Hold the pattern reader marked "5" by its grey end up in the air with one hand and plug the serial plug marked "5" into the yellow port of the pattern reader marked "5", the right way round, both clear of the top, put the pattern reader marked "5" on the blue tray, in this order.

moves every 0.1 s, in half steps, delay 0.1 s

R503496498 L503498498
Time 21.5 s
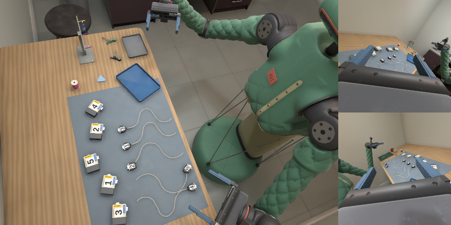C562 R518671429492507401401508508110e597755533 L550676276415507552549480585110e654782262

R503498498
hold
Re502496496 L502500499e504498510
Le508494514
Re507492493 Le511492514
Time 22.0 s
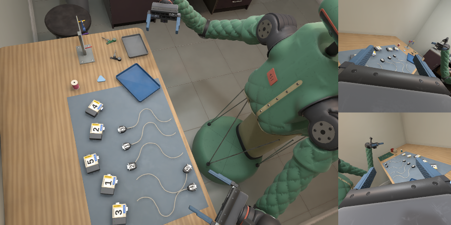C562 R518671429492507401401508508110e598754533 L549676276415507552549480585110e655782263

Re509494492 Le511492514
Re509490492 Le515490517
R502498499e514488492 Le517486520
Re516486492 Le521484522
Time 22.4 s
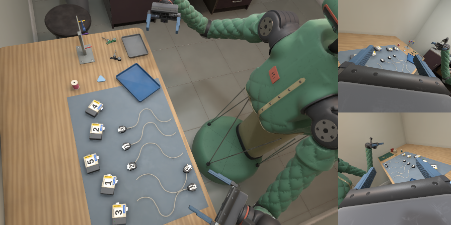C562 R518671429492507401401508508110e601753532 L550677276415507552549480585110e659780266

Re518484491 Le523482526
Re520482490 Le524480528
Re521480489 Le524478528
Re521478489 Le527476528
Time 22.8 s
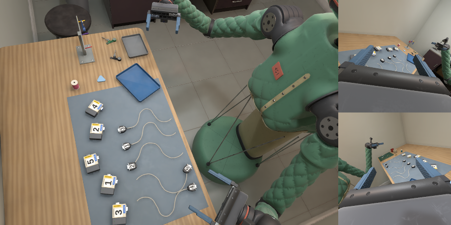C562 R518671429492507401401508508110e606749530 L550676276415507551549480585110e664775272

Re523476488 Le526472531
Re523476488 Le527472533
Re522474486 Le526470531
Re523474488 Le528468530
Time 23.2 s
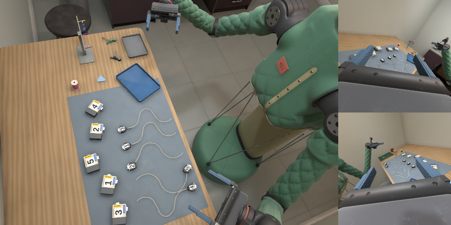C562 R518671429492507401401508508110e612744527 L550676276415507551549480585110e670769278

Re523474488 Le527468528
Re520474487 Le524468528
Re520472487 Le523466526
Re520470487 Le524464528
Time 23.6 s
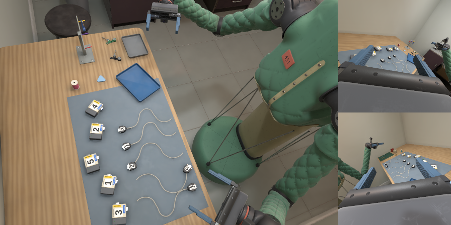C562 R518671429492507401401508508110e617738525 L550677276415507552549480585110e676762284

Re521470489 Le522464529
Re520470487 Le521464527
Re519470488 Le520464525
Re519470488 Le519464523
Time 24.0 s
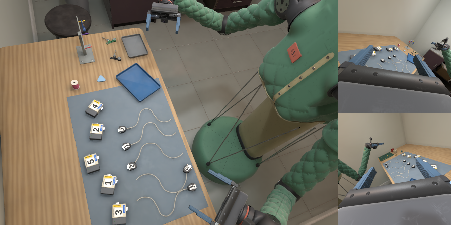C562 R518671429492507401401508508110e623732523 L550677276415507552549480585110e681755290

Re517468490 Le519462523
Re516468488 Le516462523
Re516468488 Le516460523
Re516468488 Le515462521
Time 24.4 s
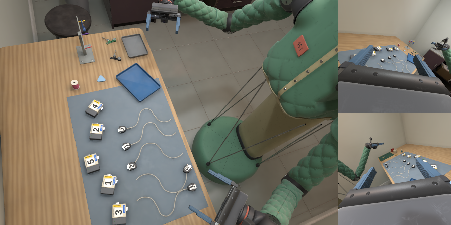C562 R518671429492507401401508508110e628726520 L550676276415507552549480585110e686747296

Re514468489 Le514462522
Re511472491 Le510468517
R502496499e507478493 Le507474512
Re504482495 L502496499e505480509
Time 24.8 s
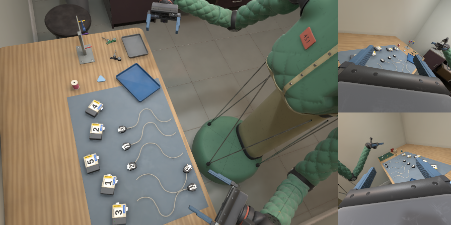C562 R518671429492507401401508508110e631720518 L550677276415507552549480585110e689740300

Re501484494 Le501482506
hold
R503494498e500490496 Le500488504
Re500492496
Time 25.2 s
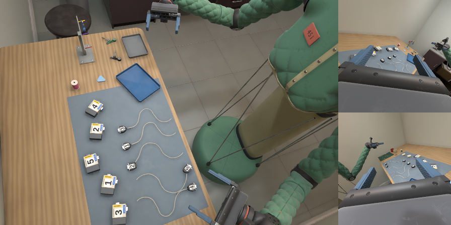C562 R518671429492507401401508508110e632718518 L550676276415507552549480585110e690737301

hold
hold
hold
hold
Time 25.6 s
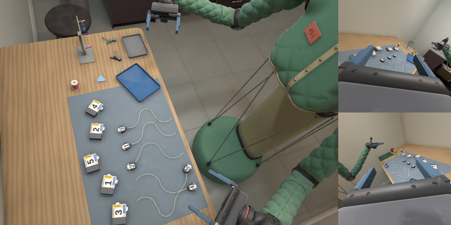C562 R518671429492507401401508508110e633717517 L550676276415507552549480585110e690736302

R504498495502500499460
R509506476506502499460
R516516453511506495460
R522526425519510493465
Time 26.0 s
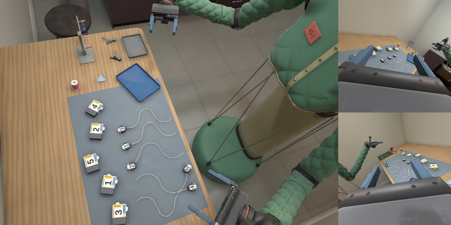C562 R519673425491511401401510511070e633716518 L550676276415507552549480585110e690736302

R526532409526512489500
R530534400529512489500e473492510
R529534402529512489500e465500493
R530534400528514488500e457506480
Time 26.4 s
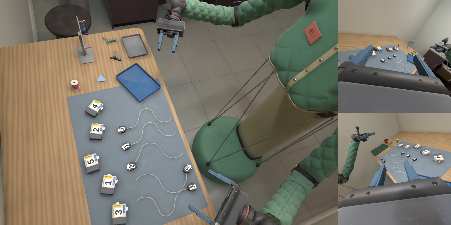C562 R525681405484531406403514521050e629715520 L550676276415507552549480585110e690736302

R530532400528514488500e450514468 L503498498
R531530398528512488500e444524447
R531528401529512489500e443530430
R531528401529512489500e443534415
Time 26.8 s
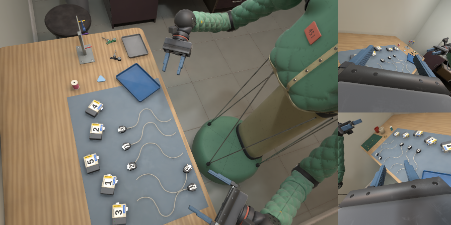C562 R531688384479550416407517533050e619719510 L550676276415507552549480585110e690736302

R533528400528512488500e443538404
R533530400528514488500e444536394
R532530403529514489500e447532387
R532528403529512489500e450528381
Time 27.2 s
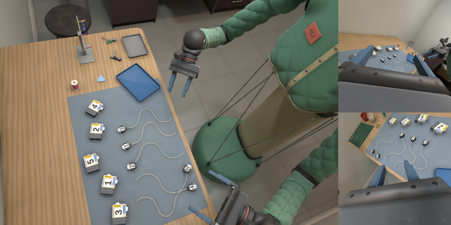C562 R537695363476568430412516546050e609727488 L550677275415507551549480585110e690736302

R532528403528512488500
R531530406528512488500
R533530405528512488500e419490411
R532530407526512489500e385466439
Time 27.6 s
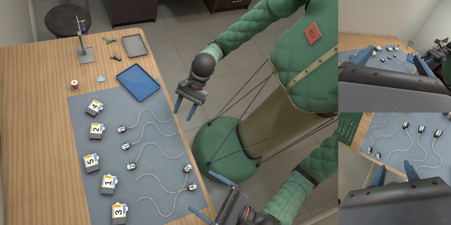C562 R544702342477582448418513556050e597729465 L550677275415507552549480585110e690736302

R531534408526512489500e368450442
R530538411526512489500e376446433 L500496504
R530538411527512486500e382438422
R531544413527512486500e389434415
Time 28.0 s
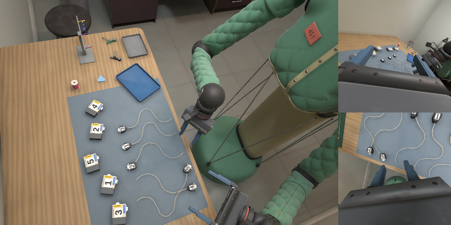C562 R550710322480592467425507566050e572718451 L550677275415507552549480585110e690736302

R530550416527512486500e402432413
R523554434523510488500e422440426
R516552450520508490500e436444441
R509542473512504493500e452456468
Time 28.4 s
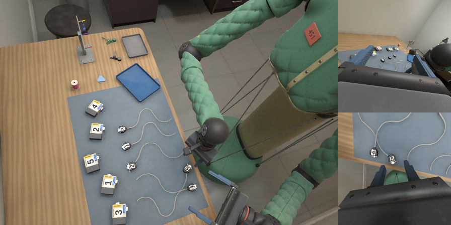C562 R555722307485598486431500572050e555705435 L550677275415507552549480585110e690736302

R504530488504502495500e461462486
R503518498501502497500e470470497
R503508501e478476499
Re487486498
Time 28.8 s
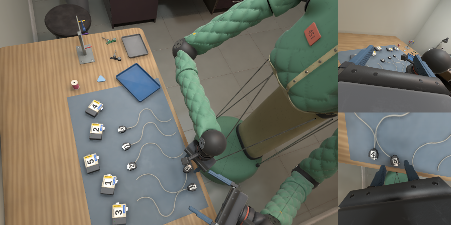C562 R555727305487598489432499573050e548699434 L550676275415507551549480585110e691736302

hold
hold
hold
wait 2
R502496503
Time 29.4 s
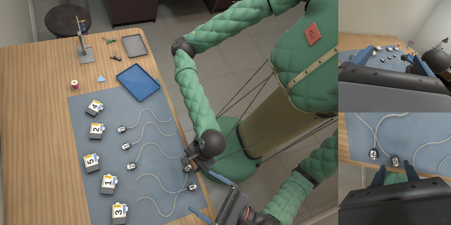C562 R555727305487598489432500573050e548698434 L550676275415507552549480585110e691736302

R503494505
hold
hold
hold
R499534498e480480503 L481508507496504498460
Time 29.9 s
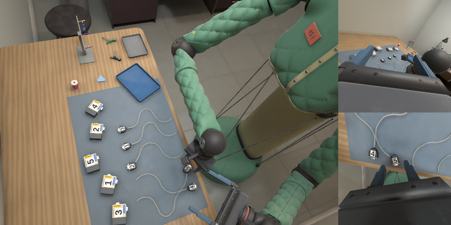C562 R556727305487598488432500573050e548698434 L550676275415507552549480585110e691736302

R496570498500498500500e483482506 L457520515491510496460
R494574499 L430530520485516495460
R500548500 L414536525484518493461
R500524500 L408536526484520493500e413488443
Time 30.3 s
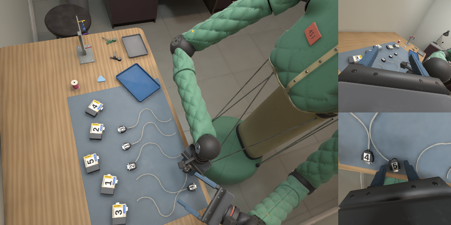C562 R555740305487599489431500573050e546697435 L536683278421515559557485581070e680735292

R501510502498500501460 L411536527481520493500e408486449
R504502502498500501460 L408534526481520493500e401480446
R502496503500500500460 L409534523481520493500e402476448
R499480506500500500460 L406534523481520493500e398472452
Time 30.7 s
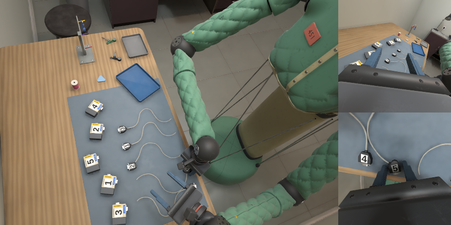C562 R555742305487598488431500573030e547697436 L516691283431527568568491573068e662731282

R491462508500502500490 L404536524480520491500e394468457
R472444520497510499490 L409536523480518491500e395466463
R453434531494518499490 L409534523481518493500e394462469
R434436541491528501500 L409534523481520493500e394458476
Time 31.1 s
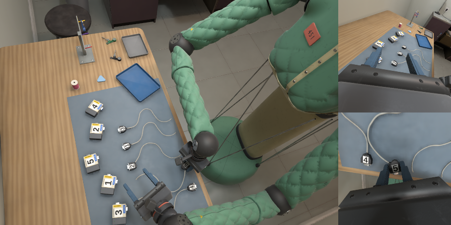C562 R549732308487598487436501577030e544695439 L496700287444540572578496563068e641724274

R422440548491534501500 L409536523481520493500e390454481
R415448552490536499500 L410540525481520493500e389452488
R415454552490536499500 L414544525481520493500e392450496
R410458556488538500500 L414548525480520494500e391444502
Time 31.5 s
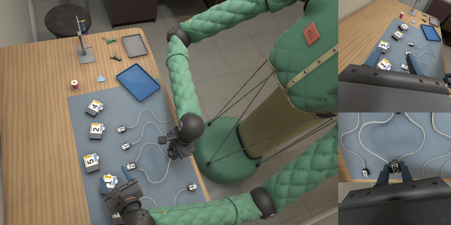C562 R531721318484597484458508590030e542692450 L476709292458552574587499550068e620715271

R409462554489538502500 L421552525481518493500e396444507
R409464554491536501500 L437554524482516494500e411452512
R406464558490538499500 L452552525485514495500
R408468557488538500500 L473542521491508496500
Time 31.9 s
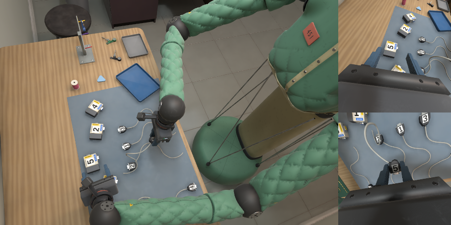C562 R511714329480596482484515598030e541690460 L462721297470562572592500538068e603706273

R408470557489538502500 L488528515494504499500
R410470556491536501500 L497516507
R408472557490536499500 L498504504
R405474556488538500500
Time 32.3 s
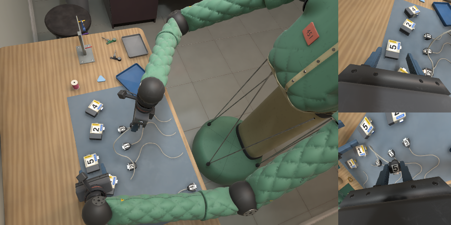C562 R491708340475595481511522597030e541689467 L460726298472564572593500537068e601705274

R404476557489538502500
R404476557491538501500
R405476556490536499500
R409476554489536502500
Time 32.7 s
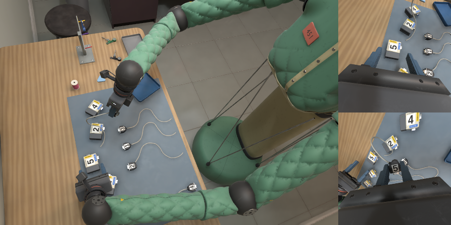C562 R470704352471594481537529588030e541686471 L459726299472564571593500537068e601705274

R409476554489536502500
R415478550491534501500 L504496502
R427480542493528500500
R450484526496518500500
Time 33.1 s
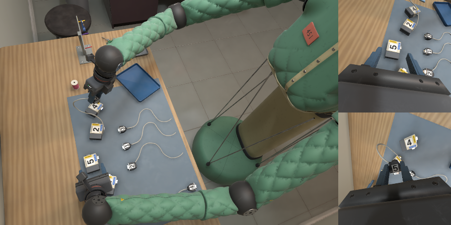C562 R452700362467593483556535575030e539684472 L460726299472564571593500537068e601705274

R474488511
R492492502
R502494499
hold
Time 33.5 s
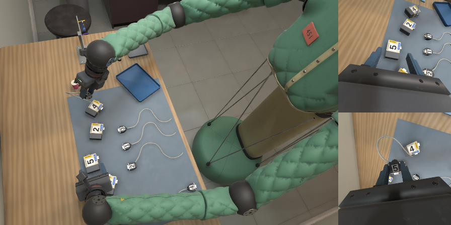C562 R448699363466592483559535573030e538683472 L460726299472564571593500537068e601705274

hold
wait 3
R503496498 L503494501
R504496495
hold
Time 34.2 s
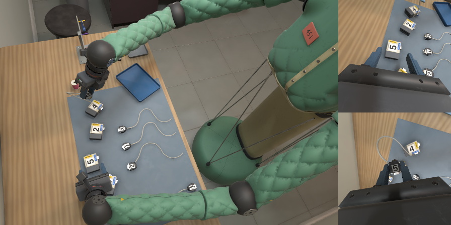C562 R449699363466592483559535573030e538683471 L460726299472564571593500537068e601705274

L503496501
hold
L501502502
L498534508
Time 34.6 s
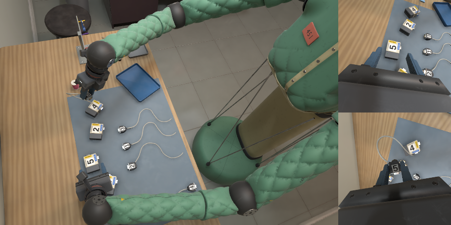C562 R449699362466592483559535573030e538683471 L460726299472564571593500537068e601705274

L495566515e479498527
R501498502 L495570515e478498530
L496546512e477494524
L498526508e479492515
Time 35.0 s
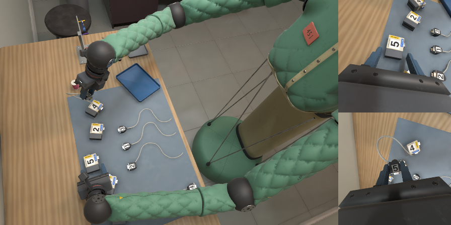C562 R449699362466592483559535573030e538683471 L458739301472564572593500537068e600706278

L500510504e480492510
hold
hold
L503496501500500500460
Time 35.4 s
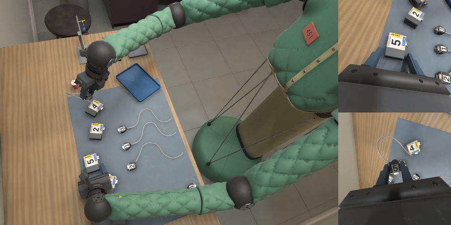C562 R449699362466592483559535573030e538683471 L458741302472564571593500537068e600707278

L503496501500500500460
L503496501500500500460
L503496501500500500490
R503496501 L503488501500500500490
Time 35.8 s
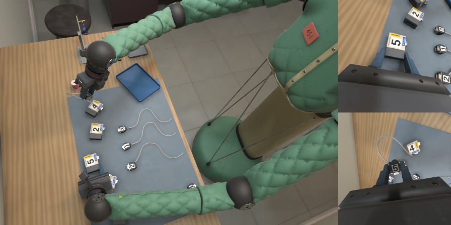C562 R449699362466592483559535573030e538683471 L458741302472564571593500537049e600707278

R504494502498502501500 L504472502500500500490
R504494507495502503500 L505448509497498502500
R502492511493502504500 L510428520494494509500
R502492515491504505500 L514418534490490513500e516514507
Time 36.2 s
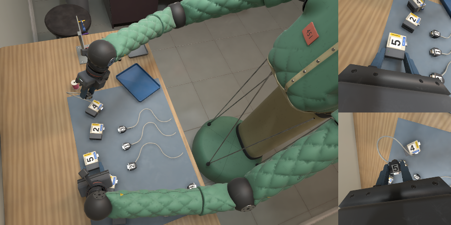C562 R449699364464591481559538571030e539684473 L459732304469565569592503539049e602707276

R502490515491506505500 L519416547487488517500e523522514
R501492513491506505500 L521418560485486518500e525524518
R501492513491504505500 L525426567485484521500e526524519
R499494514490504506500 L526432573485484521500e523524526
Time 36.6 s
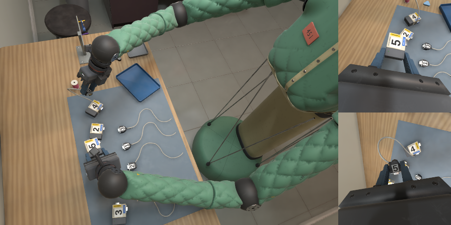C562 R449697367460589476560545566030e542686477 L463715316454567557586520547049e610713279

R499492514490504506500 L527436575485484521500e519522531
R499492514491504505500 L528440579484484519500e513522537
R501492513491504505500 L526444580484484519500e510522543
R501492513489506505500 L525450583485484521500e507522550
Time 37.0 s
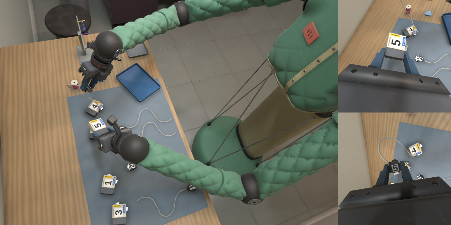C562 R448697370456585472560551561030e545688481 L468703332438566543576538553049e615719286

R501490513489506505500 L523450587485482521500e505520558
R504490514493504504500 L518458583485484518500e499516559
R509490515 L511464575487486517500e493512558
R511490510 L504474561491490512500e488504545
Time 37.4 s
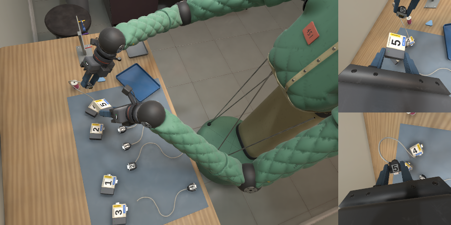C562 R449695373453582468561556556030e548690485 L471695350425560528563553556049e616723297

R510492501 L499486540e480492513
R510494494 L497492525499500503500e477486489
L496496509e480488487
Le485492495
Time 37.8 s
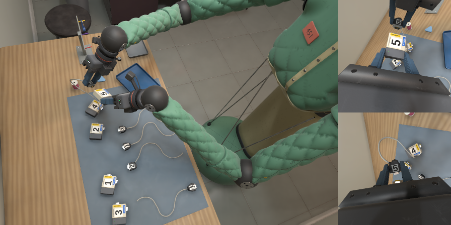C562 R450695373453583468561556556030e548690485 L470693356423558525561556556049e613722298

L503496501500500500500
hold
hold
L502498499
